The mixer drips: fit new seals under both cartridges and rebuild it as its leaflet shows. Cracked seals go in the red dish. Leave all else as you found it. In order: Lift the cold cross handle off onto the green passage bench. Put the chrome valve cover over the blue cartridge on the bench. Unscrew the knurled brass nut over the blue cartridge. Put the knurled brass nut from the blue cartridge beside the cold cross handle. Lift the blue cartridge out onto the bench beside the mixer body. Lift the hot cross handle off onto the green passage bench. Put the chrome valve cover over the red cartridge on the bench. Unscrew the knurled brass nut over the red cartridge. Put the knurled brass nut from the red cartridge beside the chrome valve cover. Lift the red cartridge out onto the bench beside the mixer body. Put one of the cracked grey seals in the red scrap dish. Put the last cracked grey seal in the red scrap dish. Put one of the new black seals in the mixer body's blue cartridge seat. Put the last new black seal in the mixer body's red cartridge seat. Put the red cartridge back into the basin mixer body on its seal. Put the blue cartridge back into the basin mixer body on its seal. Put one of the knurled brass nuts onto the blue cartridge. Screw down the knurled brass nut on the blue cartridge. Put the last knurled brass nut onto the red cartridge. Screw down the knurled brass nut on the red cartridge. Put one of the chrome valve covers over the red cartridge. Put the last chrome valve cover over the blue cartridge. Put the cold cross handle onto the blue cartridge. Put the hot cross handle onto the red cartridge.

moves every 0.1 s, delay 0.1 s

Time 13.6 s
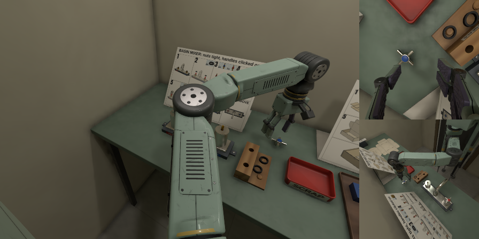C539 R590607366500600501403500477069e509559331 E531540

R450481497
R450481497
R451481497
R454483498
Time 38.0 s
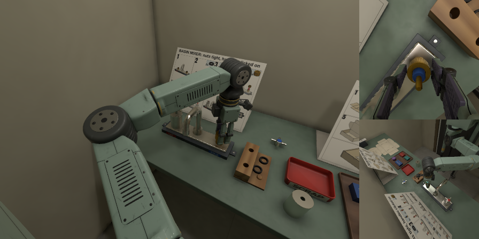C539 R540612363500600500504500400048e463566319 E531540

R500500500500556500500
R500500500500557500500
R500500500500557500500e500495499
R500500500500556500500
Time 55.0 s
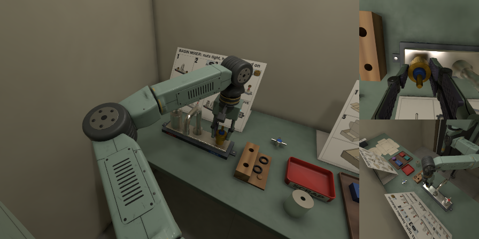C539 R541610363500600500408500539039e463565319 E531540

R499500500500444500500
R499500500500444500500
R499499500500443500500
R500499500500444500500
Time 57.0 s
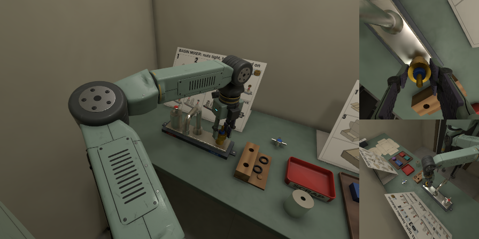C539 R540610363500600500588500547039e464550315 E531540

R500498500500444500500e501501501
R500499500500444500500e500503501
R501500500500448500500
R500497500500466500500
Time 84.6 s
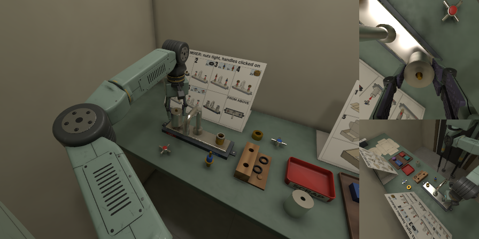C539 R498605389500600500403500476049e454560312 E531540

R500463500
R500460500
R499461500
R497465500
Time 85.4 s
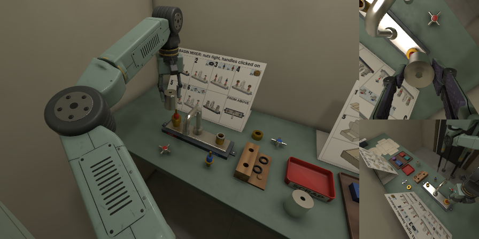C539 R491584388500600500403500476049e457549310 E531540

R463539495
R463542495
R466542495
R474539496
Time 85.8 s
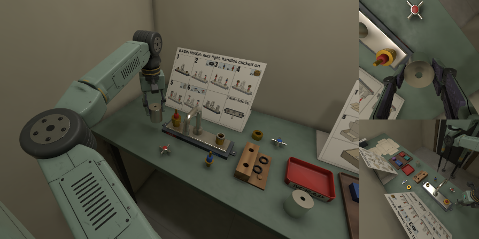C539 R475600387500600500403500476049e447557304 E531540

R484534498
R493527499
R498519500
R500512500
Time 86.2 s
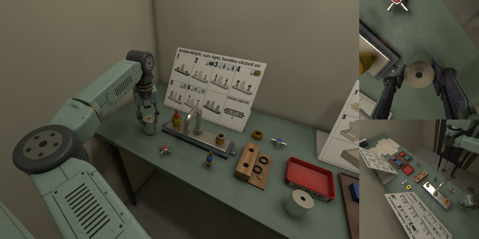C539 R469614386500600500403500476049e442565301 E531540

R500506500
R500501500500500500517
hold
hold
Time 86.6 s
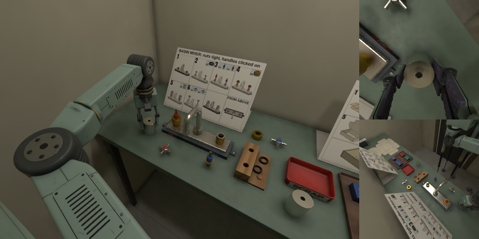C539 R469616386500600500403500476052e441566301 E531540

hold
hold
R500500500
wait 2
R500495500
R500489500
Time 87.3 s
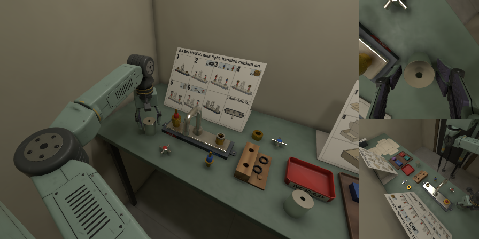C539 R469616386500600500403500476066e441566301 E531540

R500481500
R502475500500501500489
R508470501500504500500
R516469502500507500500
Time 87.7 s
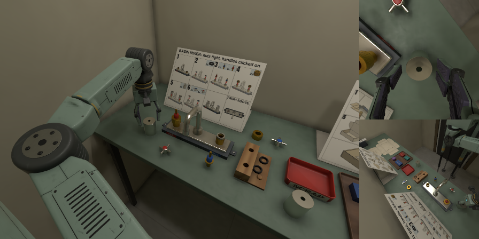C539 R469609386500600500403500477065e442563301 E531540

R524473503500508500500
R531477504500509500500
R531483504500509500500
R530487504500509500500
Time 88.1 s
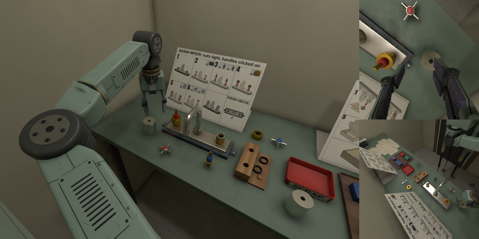C539 R479597387500600500401500487055e448557305 E531540

R530494504500508500500
R530501504500508500500
R526511503500508500500
R521518503500507500500
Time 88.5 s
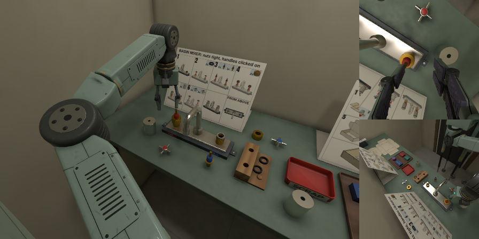C539 R491594388500600500400500500055e453556309 E531540

R513518502500505500500
R509513501500504500500
R503506500
hold
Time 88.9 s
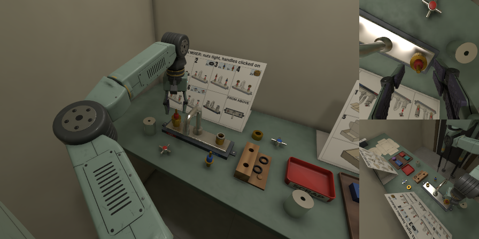C539 R498601389500600500400500508055e455559312 E531540

hold
hold
R500505500
R500511500
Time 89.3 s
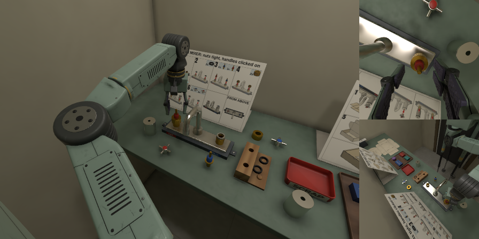C539 R498601389500600500400500508055e455559312 E531540

R499520501
R500524500
R500521500
R500515500
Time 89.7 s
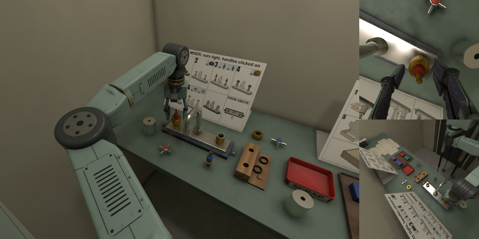C539 R498610389500600500400500508055e454562312 E531540

R500508500
hold
hold
R500499500500500500470
hold
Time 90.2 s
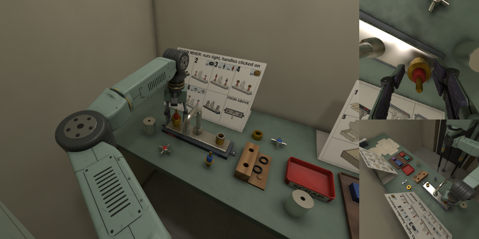C539 R498613389500600500400500508055e453565312 E531540

hold
hold
hold
hold
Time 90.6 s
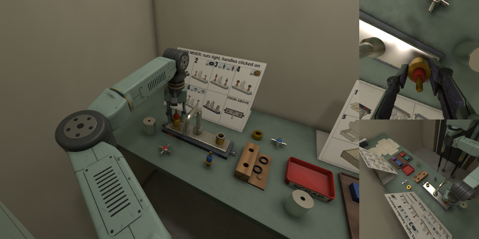C539 R498612389500600500400500508040e453564312 E531540

hold
hold
hold
hold
R500500500500478500500
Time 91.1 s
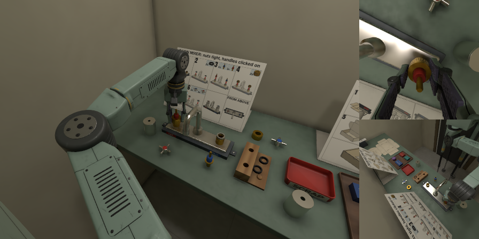C539 R498612389500600500400500508039e453564312 E531540

R500500500500455500500
R500500500500444500500
R499500500500444500500
R499500500500444500500
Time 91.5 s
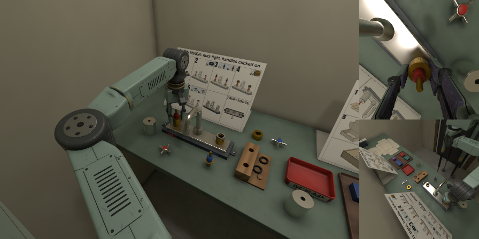C539 R498612389500600500409500459039e453563312 E531540

R499500500500444500500
R500500499500444500500
R500500499500443500500
R500500499500444500500
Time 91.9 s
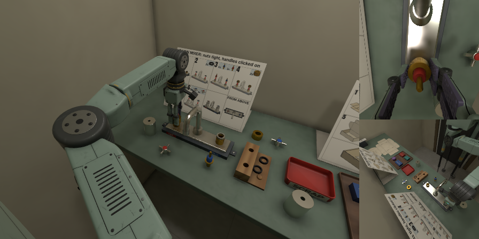C539 R498612390500600500467500406039e454561311 E531540

R500500499500445500500
R500500499500444501500
R500500499500444501500
R500500499500444500500
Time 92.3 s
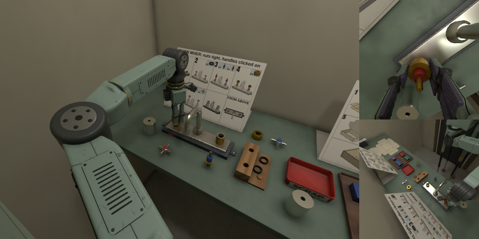C539 R498612390500600500545500411039e454558311 E531540

R500500499500443500500
R500500499500444500500
R500500499500444500500
R501500499500444500500
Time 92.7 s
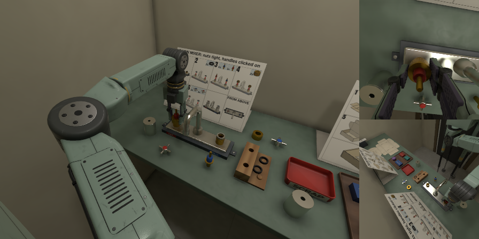C539 R498612390500600500595500470039e455555310 E531540

R501500499500445500500
R501500499500444500500
R501500499500444500500
R501500500500444500500e501500501
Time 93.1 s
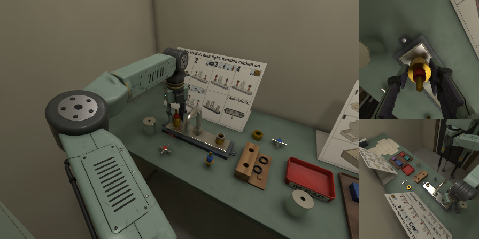C539 R498612389500600500588500548039e456551309 E531540

R501500500500444500500
R501500500500443500500
R501500500500443500500e500501501
R500500500500445500500
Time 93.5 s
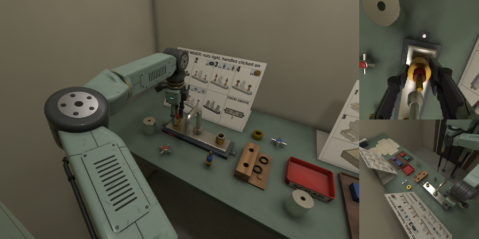C539 R498612389500600500525500597039e456549309 E531540

R500499500500448500500e501499500
R500500500500466500500
hold
hold
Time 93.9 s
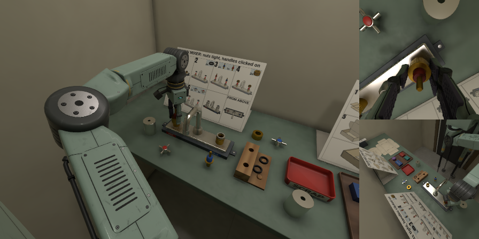C539 R498612389500600500459500591039e456549309 E531540

hold
R500500500500500500515
R500500500500500500509
hold
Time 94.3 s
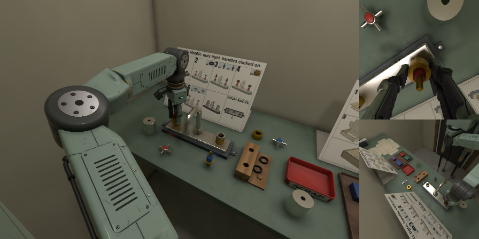C539 R498612389500600500457500590041e456549309 E531540

hold
R500500500500512500500
R500500500500533500500
R500500500500549500500
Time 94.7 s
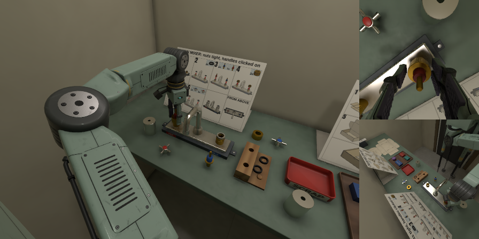C539 R498612389500600500468500595048e456549309 E531540

R500500500500556500500
R500500500500556500500
R500500500500555500500
R500500500500556500500
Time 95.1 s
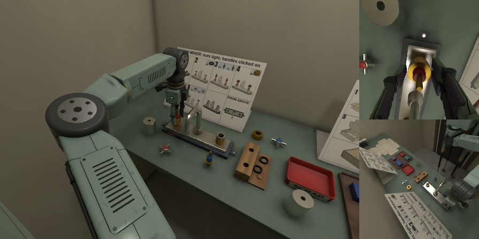C539 R498611389500600500545500589048e455553310 E531540

R500500500500556500500
R500500500500556500500
R500500500500555500500
R500500500500555500500
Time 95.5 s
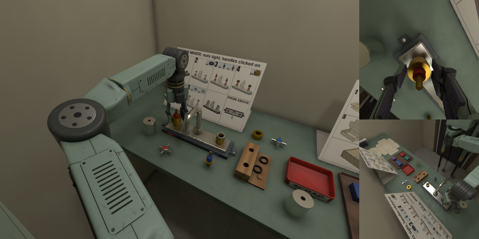C539 R498612389500600500596500529048e454556310 E531540

R500500500500557500500
R500500500500556501500
R500500500500555500500
R500500500500556500500
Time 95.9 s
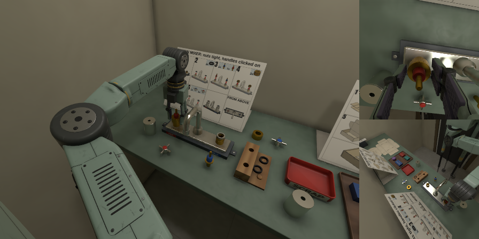C539 R498611389500600500587500451048e454559311 E531540

R500500500500556500500
R500501500500557500500
R500500500500555500500
R500500500500556500500
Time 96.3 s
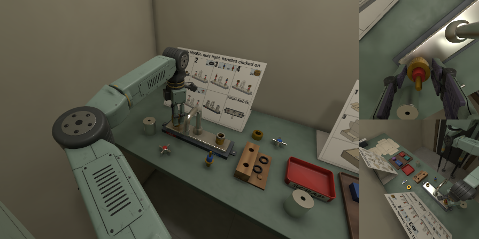C539 R498612389500600500525500403048e453562311 E531540

R500500500500555500500
R500500500500555500500
R500500500500556500500
R500500500500556500500
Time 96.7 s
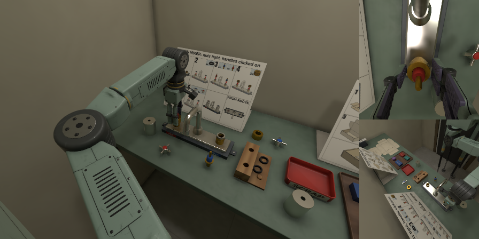C539 R498611389500600500448500415048e453564312 E531540

R501500500500555500500
R501500500500555500500
R500500500500556500500
R500500500500544500500
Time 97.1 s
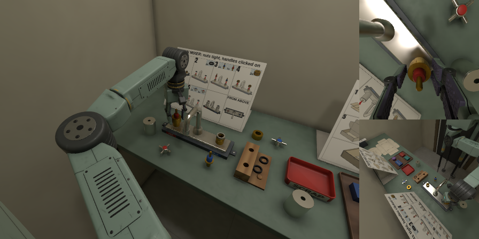C539 R498611389500600500402500478048e453565312 E531540

R500500500500523500500
R500500500500506500500
hold
R500500500500500500477
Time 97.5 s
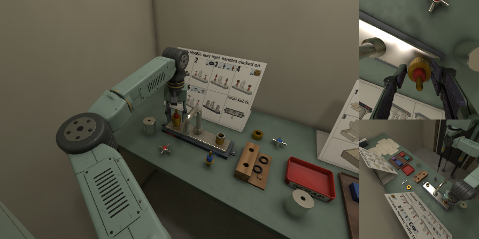C539 R498611389500600500400500509048e453566312 E531540

hold
hold
hold
hold
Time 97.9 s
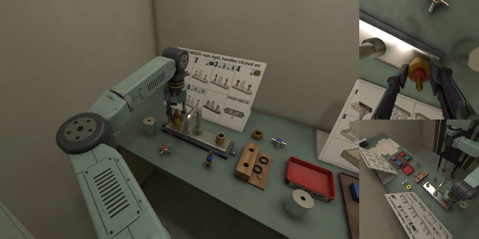C539 R498611389500600500400500509040e453566312 E531540

hold
hold
hold
R500500501500478500500
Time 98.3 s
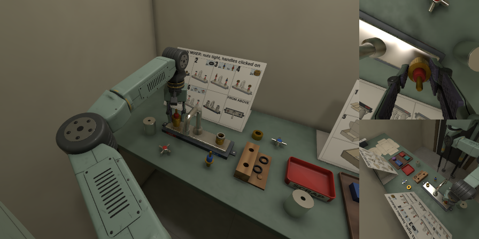C539 R498611389500600500400500508039e453566312 E531540

R500500501500455500500
R500500500500445500500
R499500500500444500500
R499500500500444500500
